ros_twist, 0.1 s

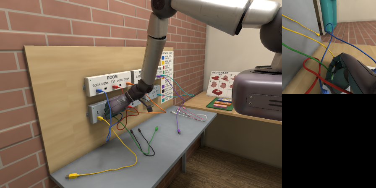R 676 80 983, 74 0 -67, -1 100 -1, 0, tips 20 38 103, 20 51 105, 6 43 69, -10 41 62, -21 39 56. Base. Camera 81 568 1278, 61 -76 -24, -79 -62 -4

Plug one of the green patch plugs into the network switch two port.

twist: {linear: {x: 0.000, y: 0.000, z: 0.000}, angular: {x: 0.00, y: 0.00, z: 0.00}}
gripper: {position: 0.000}
thumb: {thumb_x: 0.000, thumb_y: 0.000, thumb_z: 0.000}
index: {index_x: 0.000, index_y: 0.000, index_z: 0.000}
middle: {middle_x: 0.001, middle_y: 0.010, middle_z: -0.012}
ring: {ring_x: 0.000, ring_y: 0.000, ring_z: 0.000}
little: {little_x: 0.000, little_y: 0.000, little_z: 0.000}
cmd_vel: {linear: {x: 0.000, y: 0.000}, angular: {z: 0.00}}
